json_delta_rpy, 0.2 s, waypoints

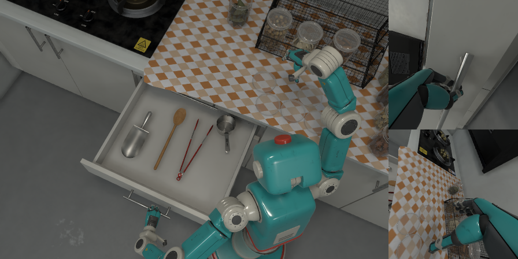R 367 -127 552, 0 0 -100, 100 0 0, 63, tips 10 -8 81, 14 69 82, 3 70 83, -8 70 80, -19 69 68. L 219 367 29, 56 -8 -83, -62 63 -47, 0, tips 11 -28 81, 14 -36 83, 6 -36 83, -8 -41 81, -18 -34 72. Camera -41 340 1417, 35 -15 -92, -35 -94 2

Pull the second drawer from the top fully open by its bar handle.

{"right": {"position": {"x": -0.1, "y": 0.2, "z": 0.0}}, "left": {"position": {"x": -3.1, "y": 2.5, "z": 2.1}, "rotation": {"roll": 0.0, "pitch": 0.1, "yaw": 0.2}, "thumb": {"thumb_x": 4.5, "thumb_y": -27.9, "thumb_z": -20.7}, "index": {"index_x": -1.9, "index_y": 22.4, "index_z": -12.4}, "middle": {"middle_x": -3.0, "middle_y": 10.1, "middle_z": -6.3}, "ring": {"ring_x": 0.5, "ring_y": 5.7, "ring_z": -1.8}}}
